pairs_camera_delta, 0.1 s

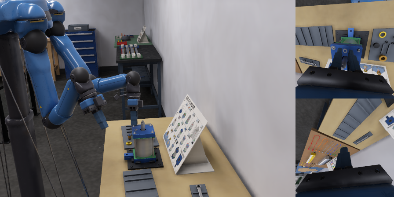R -177 110 1281, 44 90 -1, 59 -28 76, 0. L -69 122 1613, 2 99 11, 10 -11 99, 20. Base. Camera 843, -3 -95 -32

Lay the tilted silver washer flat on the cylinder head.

R: position x=+0 y=+0 z=+0 grip=+1 | L: position x=+2 y=-4 z=-4 rotation rx=+8.2 ry=+0.0 rz=-0.7 grip=+4 | base forward=+0 left=+0 turn_left=+0.0
